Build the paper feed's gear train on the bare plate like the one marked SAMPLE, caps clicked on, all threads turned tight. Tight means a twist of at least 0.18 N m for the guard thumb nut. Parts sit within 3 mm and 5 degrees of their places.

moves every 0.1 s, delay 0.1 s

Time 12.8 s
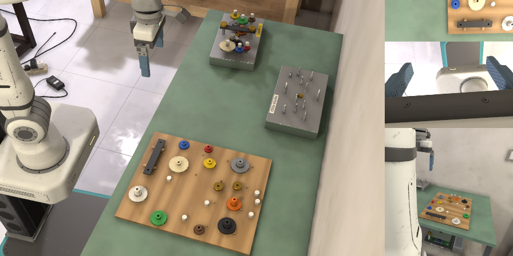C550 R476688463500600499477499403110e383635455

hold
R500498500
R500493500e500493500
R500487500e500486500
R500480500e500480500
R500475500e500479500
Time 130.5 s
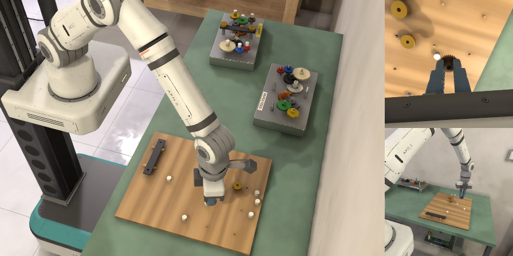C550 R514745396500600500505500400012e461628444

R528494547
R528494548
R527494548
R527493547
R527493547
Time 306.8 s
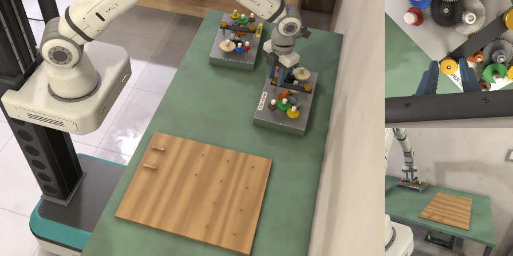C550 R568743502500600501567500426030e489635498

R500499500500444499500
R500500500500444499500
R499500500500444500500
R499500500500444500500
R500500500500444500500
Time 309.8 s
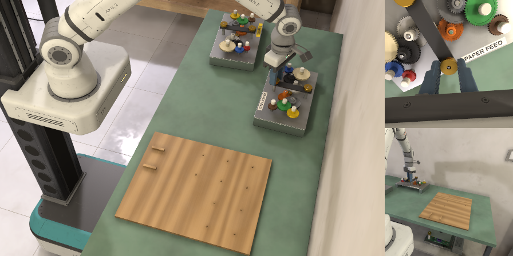C550 R568743502500600500426500433025e489636498

R500504500500555500500
R500504500500552500500
R500504500500534500500
R500504500500514500500
hold
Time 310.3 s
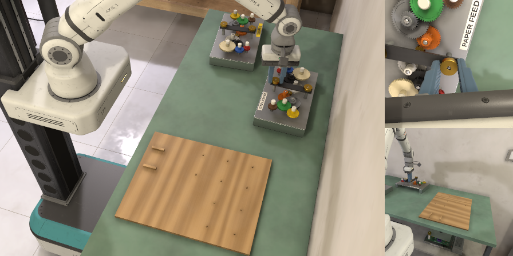C550 R568743501500600500400500505025e489636498

hold
R500503500500523500500
R500502500500543501500
R500502501500535501500
R500502501500515500500
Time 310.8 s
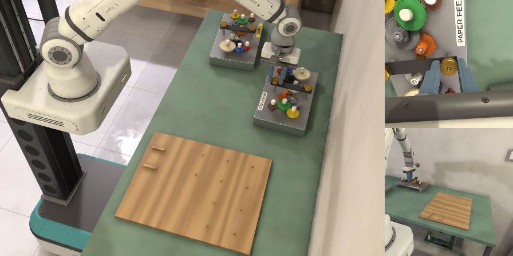C550 R568743501499600500408500540025e489636498

hold
hold
R500501500
R500500500500501500510
R500499500500500500508
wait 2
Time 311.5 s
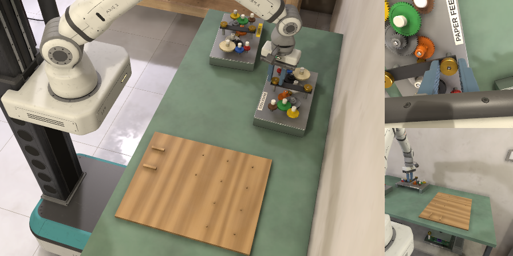C550 R568743502500600499411500545032e489636498

hold
hold
R499487500
R499473501
R496458507
R492452515
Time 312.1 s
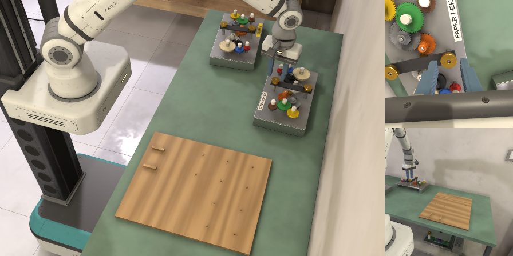C550 R568736502500600499411500545033e487633498

R486454527
R481461537
R478467543
R478469542
R482475533
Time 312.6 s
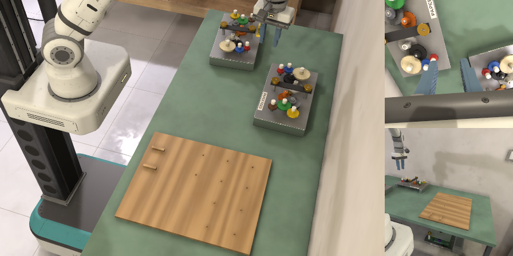C550 R559715518500600499411501545033e476622504

R488482523
R494491512
hold
hold
hold
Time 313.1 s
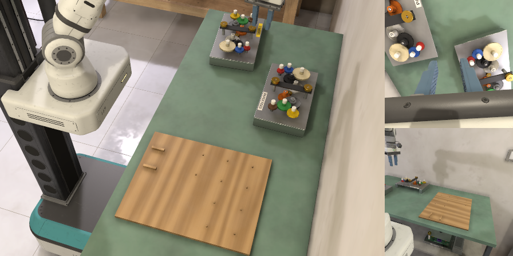C550 R555709527500600499411500545033e470618508

hold
hold
hold
hold
hold
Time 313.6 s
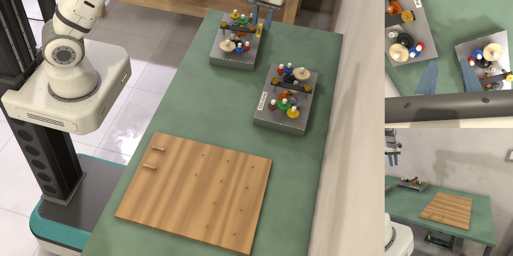C550 R555709527500600499411500545033e470618508

hold
hold
hold
hold
hold
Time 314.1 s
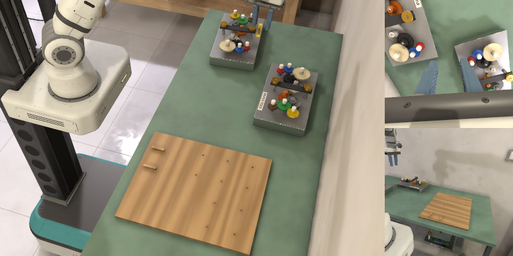C550 R555709527500600499411500545033e470618508

done
